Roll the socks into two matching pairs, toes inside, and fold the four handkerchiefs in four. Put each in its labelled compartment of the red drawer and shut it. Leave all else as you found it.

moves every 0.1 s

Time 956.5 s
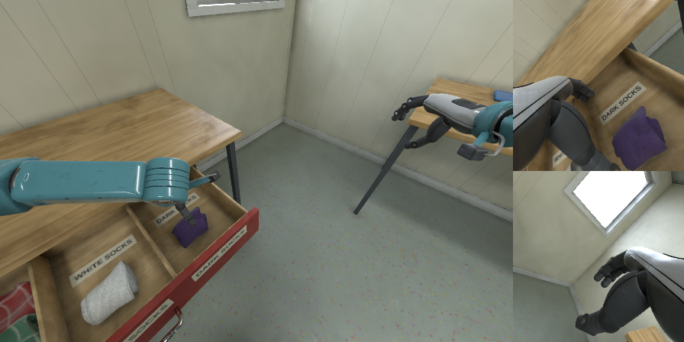C545 R587561347492587550486450585059t515510624i521584625m504584625e623569248 L444605323500600500572500431096t515524616i521383617m504382618e392548289 E500545

L494474500503507502500e492473496
L492466501504510503500e488474492
L491465501504511504500t500498501i500501501m500501501
L490470501504512503500t500496502i500502501
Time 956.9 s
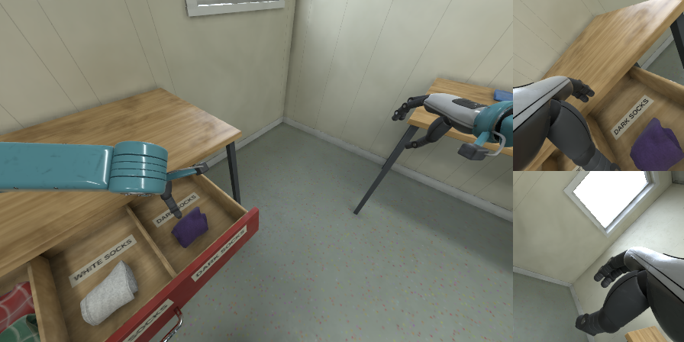C545 R587561347492586550486450585059t515510624i521584625m504584625e623569248 L440591324495600506561508421096t515524617i521383617m504382619e388538286 E500545

L489476501504514502500t500499501m500502501
L487480502504515502500t500495502i500503501
L486481503504516501500t500488504i500508503m500505501
L486482503504516501500t500497502i500503502m500504503
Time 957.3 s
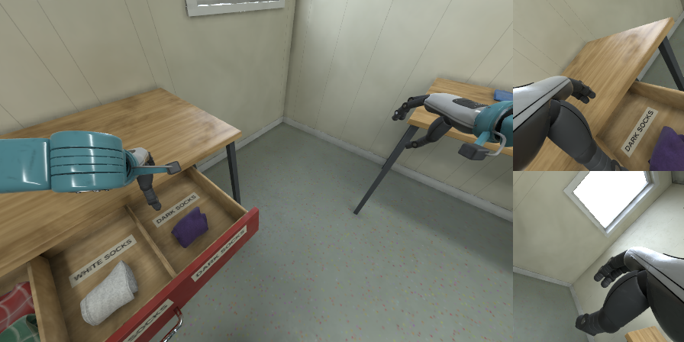C545 R587561347492586550486450585059t515510624i521584625m504584625e623569248 L435582325496599513541514410096t515515620i521389620m504386620e378534276 E500545

L486483503504516501500m500504503
L486485503504516501500t500503500i500499501m500503503
L485487503504516501500i500502502m500505503
L486489503504516501500t500496502i500504502
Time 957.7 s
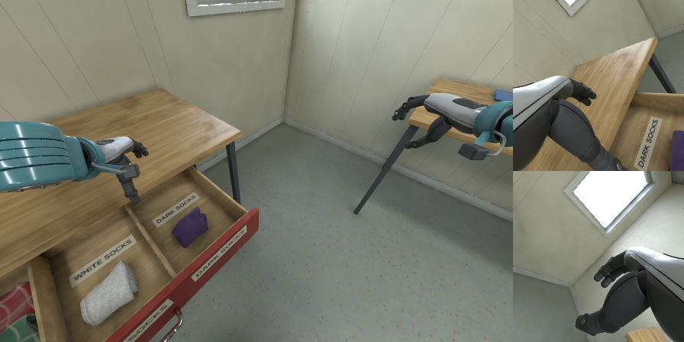C545 R587561347492586550486450585059t515510624i521584625m504584625e623569248 L429576327498598520518520404096t515518620i521389621m504390624e369534262 E500545

L486491503503515501500t501494503i500506503m500505502
L487494504503514501500i500502501m500501500
L488496504503513500500t500487503i500508503m500505501
L489498503503511500500t500497501i500503502m500502501
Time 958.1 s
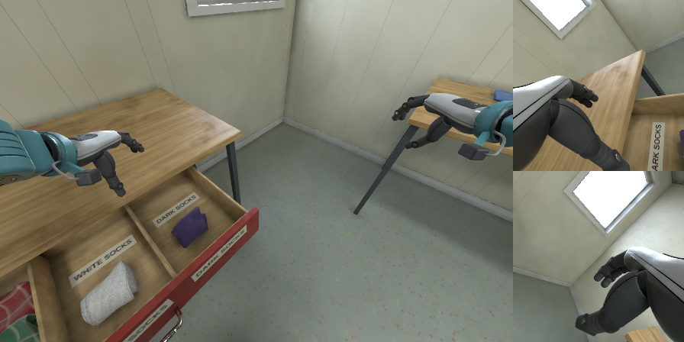C545 R587561347492586550486450585059t515510624i521584625m504584625e623569248 L423574329501597524498524403096t515507624i521396624m504395625e364536250 E500545

L490498502503509500500t500493502i500504501m500502501
L494499502502506500500t500503499i500500501m500501500
L498500501t500503499i500499500m500500499
hold
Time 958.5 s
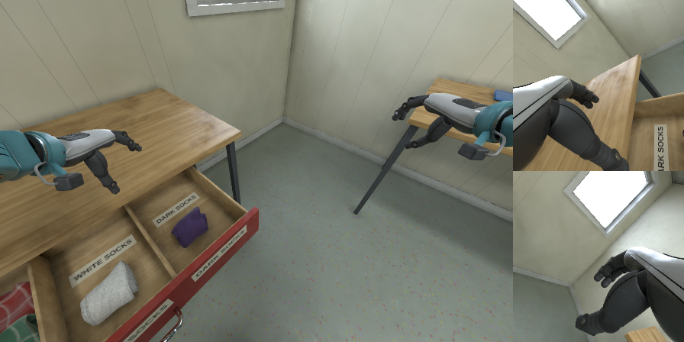C545 R587561347492586550486450585059t515510624i521584625m504584625e623569248 L421573329502596526491526404096t515509624i521395625m504396625e362537245 E500545

Lm500499500
hold
B497502506
B493506516
B488511527
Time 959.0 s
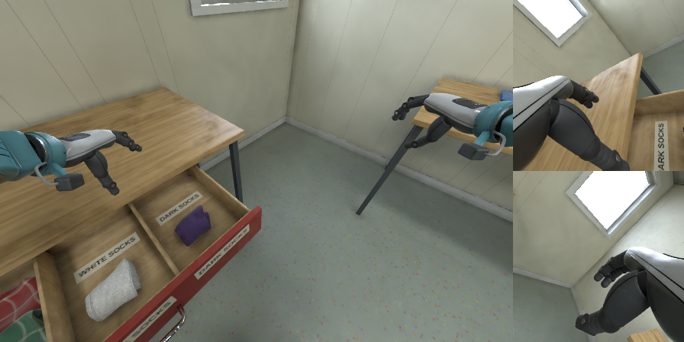C545 R587561347492587549486450585059t515510624i521584625m504584625e622569248 L421573329502597526491526404096t515510623i521395625m504395625e362537244 E500545

B484515537
B480519547
B476522556
B472524563
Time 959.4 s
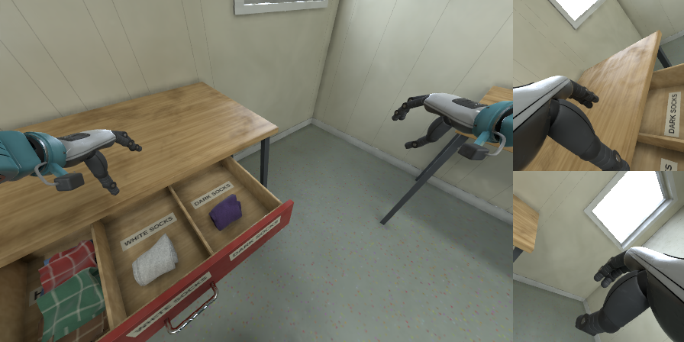C545 R587561347492587549486450585059t515510624i521584625m504584625e623569248 L421573329502596526491526404096t515510623i521395625m504395625e362537244 E500545

B469526568
B467527572
B466528575
B466529576
